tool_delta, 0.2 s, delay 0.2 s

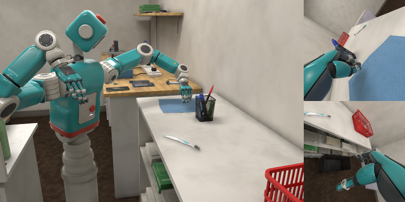R -214 215 681, 0 100 0, 83 0 -56, 63, tips 10 -8 81, 14 69 82, 3 70 83, -8 70 80, -19 69 68. L 146 368 1107, 3 95 -31, -10 31 94, 0, tips 9 -30 82, 14 -35 83, 2 -33 83, -8 -32 81, -19 -33 72. Camera 409, 0 32 95, 100 0 0

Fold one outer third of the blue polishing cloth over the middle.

R500500500 L501484514479500500506t500507500i500496500m500493500r500493500l500494500
